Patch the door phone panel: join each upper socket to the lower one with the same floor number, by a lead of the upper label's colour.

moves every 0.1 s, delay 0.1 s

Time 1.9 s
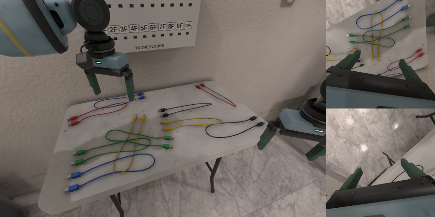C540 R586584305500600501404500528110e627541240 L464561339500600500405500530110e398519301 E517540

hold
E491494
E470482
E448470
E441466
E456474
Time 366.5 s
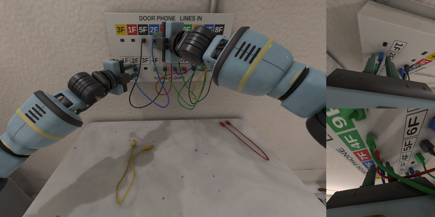C531 R494509389447499585500600501028e576529290 L475538389547500588500400500028e403569286 E502531

R508500488 L493499487
R516500476 L486500474e477505486
R514499478 L489500478
L496499491
R500501500
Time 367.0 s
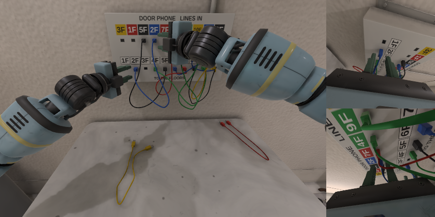C531 R499509382447499585500600501028e585531288 L471537381546500589500400500028e396571282 E502531

L499501501
hold
hold
hold
hold
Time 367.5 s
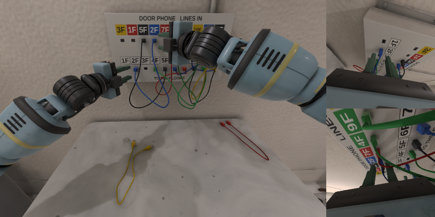C531 R499509382447499585500600501028e585531288 L470537381547500589500400500028e396571282 E502531

R500498500 L499500499
R501488497 L493500489
R503477494 L486500478
R504466490 L479500467e472503478
R504460486 L477500461500501501500e466500472
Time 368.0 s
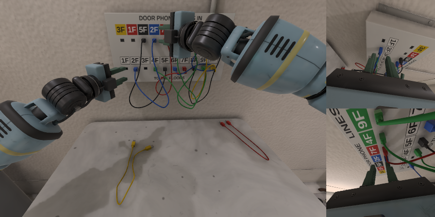C531 R499504380447499584500600501028e585528287 L467538376546500589500400500028e392572279 E502531

R505466479500500498500 L482504460500504505500e464494470
R506480472500500494500 L490509463500507509500e467487472
R506502468500501490500e521486487 L497512469500509511500e472482476
R505521465501501487500e524493488 L502512474500510513500
R505532466500501485500 L504514477500511514500
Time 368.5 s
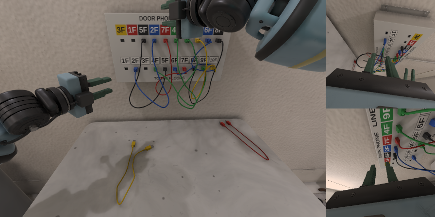C531 R502491368447503585509600501028e592516281 L459541356554506584512401499028e375567264 E502531

R505534467500501484500 L504514479501511514500
R504535467500501485500 L504514480502511513500
R504536468500501485500 L505514480502511513500
R504536469500501485500 L506514481503511513500
R504536469500501485500 L506513481504511513500
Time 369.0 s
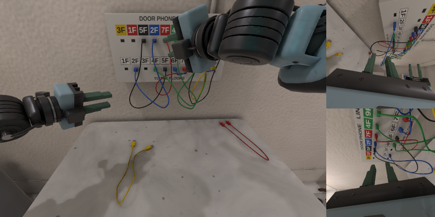C531 R505512348453518586539592502028e602516276 L462549343568520571538408491028e367559257 E502531

R504536469500501485500e507494493 L506514481504511513500
R504536470500501485500 L506514482504511514500
R504536469500501485500 L506514482505511513500
R504535470500501485500 L506513483505511512500
R503530475500501487500 L505512485505509511500
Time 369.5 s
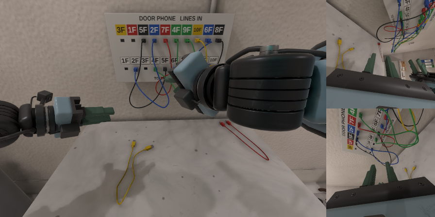C531 R507530332460529587561579501028e605514274 L464556334574531559554419475028e365555253 E502531

R502524482499501490500 L504508489504507508500e498496498
R501513490499501495500 L502505494502504504500
R500504497
hold
hold
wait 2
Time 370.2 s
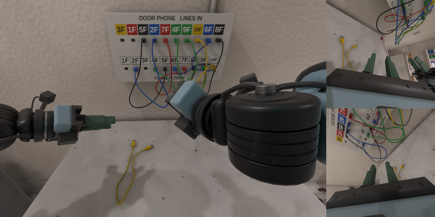C531 R508540324467534588572570500028e603513274 L466559329576537553559428465028e364554252 E502531

B502503500
B504510500
B507518501
R497500501500500499500 L498501500500500500500 B510524501
B512528501
B513531501
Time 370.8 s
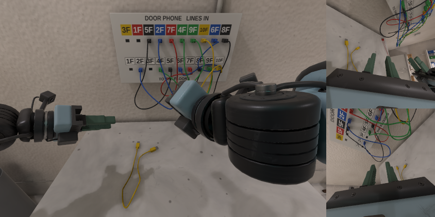C531 R508540324467534588572569500028e603513275 L466559329576537553560428465028e364554253 E502531

R500501500 B513533502
B513533502
B513531501
B511528501
B509523501
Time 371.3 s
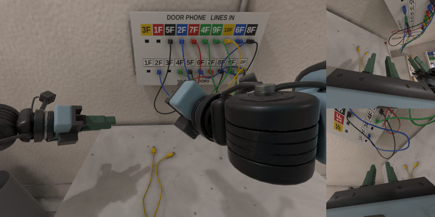C531 R508540324467535588572569500028e604513274 L466560329576537553559428465028e365554252 E502531

B507516501
B504509500
hold
R502499499
hold
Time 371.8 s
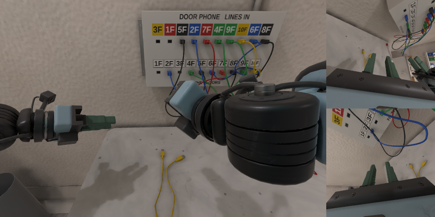C531 R508540324467535588572569500028e603513274 L466560329576537553559428465028e364554252 E502531

hold
hold
R504508502501500496500 L508506502502503503500
R509517503501501492500 L517513504505506506500
R512524504501502489500 L524520506507508509500
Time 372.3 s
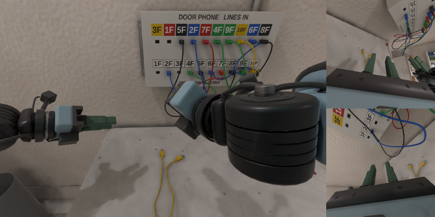C531 R508540324467535588573569500028e603513274 L466560329576537553560428464028e365554254 E502531

R513528505501502487500 L527525507508509510500
R512529505501502486500 L527528506509510511500
R511528504500503485500 L526529506510510511500
R510527503499503485500e487497506 L523530505510509511500e517508519
R509526503499504486500 L521531504510509511500e516507516
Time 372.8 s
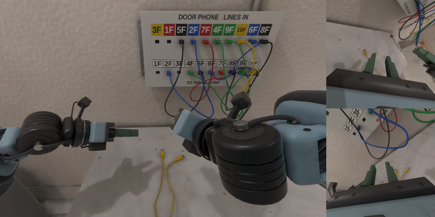C531 R515556326481540590588548498028e601516277 L481574332578544545563449442028e374560266 E502531

R509525503498504486500 L520527503511509510500e515508514
R509526502498504486500 L519523503512510510500
R509528502497504486500 L519518503512510509500
R510529501497504486500 L519515502512510508500
R511532500497503486500 L521518503512509507500
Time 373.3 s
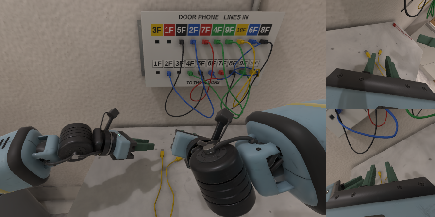C531 R520570328499546589597522490028e592516281 L493588334577549541558475422028e383564274 E502531

R512533500496503486500 L523522505512509507500
R511530500496502489500e488508507 L521525506509507505500
R509524499497501492500e492507505 L517524507505504502500
R507517499498501494500e493504503 L512519505503501501500
R505512499498501496500e495504502 L507513503e507505504
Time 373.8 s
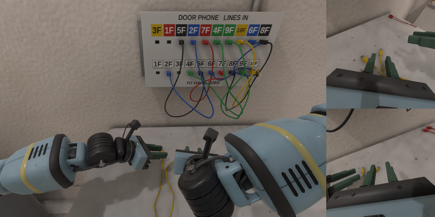C531 R526587328513550586599499485028e586521285 L504600336578550539547496412028e392570280 E502531

R502505500499500498500 L503505502500500500500e503499502
hold
hold
hold
L509503503501499500500
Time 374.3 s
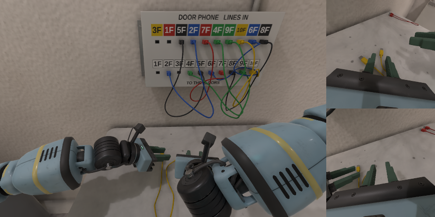C531 R528590328516551585599495485028e584522286 L506603337577550539547497412028e394571281 E502531

L519508507501498501500
L525517509501497501500
L526523510502497501500
L519523507501498501500
L510517504
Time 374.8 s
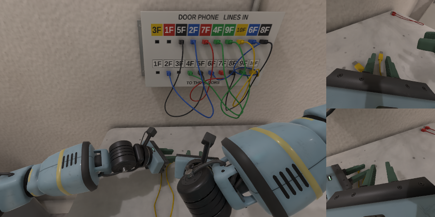C531 R528590328516551585599495485028e584522286 L514608340576550542549499413028e404578283 E502531

L503512502
L501508500
hold
L500503500
hold
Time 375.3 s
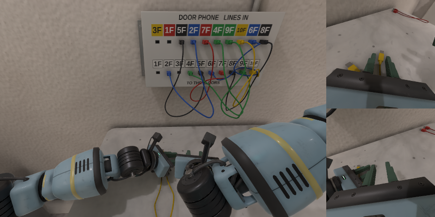C531 R528590328516551585599495485028e584522286 L518615342575550544551500414028e408582283 E502531

hold
L500503500500500501472
L500502500
hold
hold
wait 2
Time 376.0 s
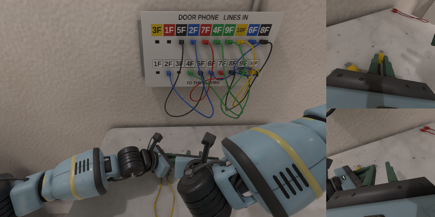C531 R528590328516551585599495485028e584522286 L519615342575550544550500414014e408582283 E502531

hold
hold
hold
R497501501 L494491506497498500500e497489504
R493502502501500500500 L488480511495497499500e493480506
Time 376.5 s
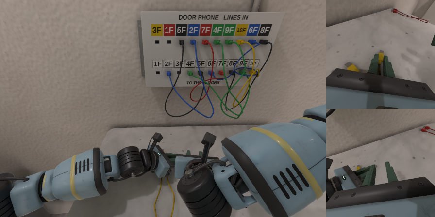C531 R528590328516551585599495485028e584522286 L519615342575550544550500414014e408582283 E502531

R487504503501499500500 L479477519491495498500
R483506503501498501500 L471483525487492497500
R482506504501498501500 L464485526488488497500
R482507504501498500500 L461486521491486498500
R481507505501498500500 L459485516494484498500e479491492
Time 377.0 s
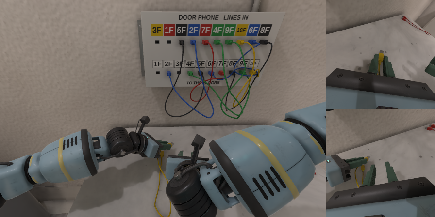C531 R522592329514550586599496486028e578524288 L508606351572554543559485421014e402572285 E502531

R482508505501498501500 L460485511496483499500
R483508505500497501500 L462484507497482500500
R483509504500497501500 L463484503498482500500
R483510504500498501500 L464483500499482499500
R483510503500498501500 L466483498500482499500
